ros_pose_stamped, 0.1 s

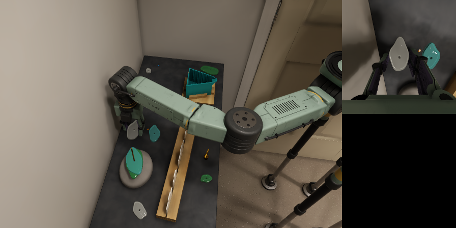R 855 89 20, 0 0 -100, -100 4 0, 48. Camera 634 617 840, 9 -60 -80, -99 -15 0
pose: {position: {x: 0.8553, y: 0.0888, z: 0.0202}, orientation: {x: 0.694, y: -0.720, z: 0.001, w: 0.001}}
gripper: {position: 0.0478}

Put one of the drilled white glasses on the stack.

pose: {position: {x: 0.8554, y: 0.0888, z: 0.0244}, orientation: {x: 0.696, y: -0.718, z: 0.001, w: 0.000}}
gripper: {position: 0.0375}
